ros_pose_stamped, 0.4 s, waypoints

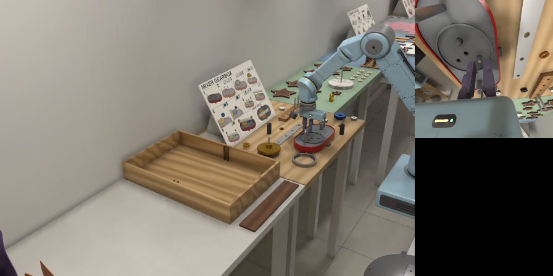R 543 61 919, 0 0 -100, 100 0 0, 14. Base. Camera -121 1568 1702, 56 -70 -46, -79 -61 -4
pose: {position: {x: 0.5426, y: 0.0614, z: 0.9188}, orientation: {x: -0.707, y: -0.707, z: -0.002, w: 0.000}}
gripper: {position: 0.0143}
base: {forward: 0.0000, left: 0.0000, turn_left: 0.000}

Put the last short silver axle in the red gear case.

pose: {position: {x: 0.6695, y: 0.1535, z: 0.9107}, orientation: {x: -0.747, y: -0.665, z: 0.002, w: 0.002}}
base: {forward: 0.0000, left: 0.0002, turn_left: 0.000}
